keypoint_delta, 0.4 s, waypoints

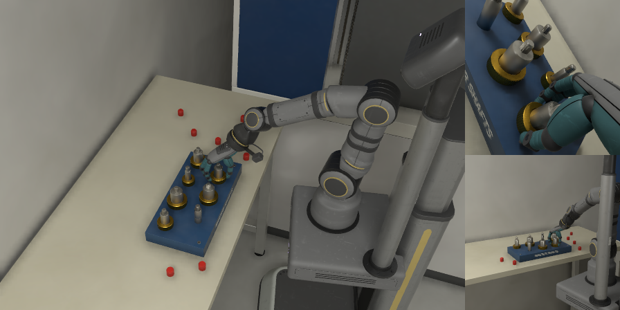R -16 1066 1030, -1 100 0, -99 -1 -11, 38, tips 13 13 105, 20 63 105, 5 64 105. Base. Camera 1118, 2 69 72, 100 -2 0

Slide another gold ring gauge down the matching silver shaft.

R500476501505499501495499500t500497500i500503500m500503500 B500500500
